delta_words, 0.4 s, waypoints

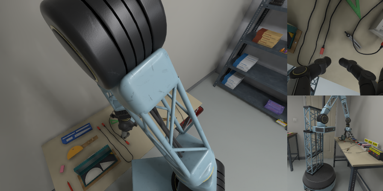R -92 779 366, 2 100 3, 39 -4 92, 19, tips 0 -22 176, 30 124 158, 0 20 178, -30 124 157. Base. Camera 1737, 0 76 65, 100 0 0

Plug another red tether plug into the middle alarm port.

R left 18 down 21 near 41 tipnear 2 cw 18 tipleft 1 close 1t500500500i500501499m500500500r500500500
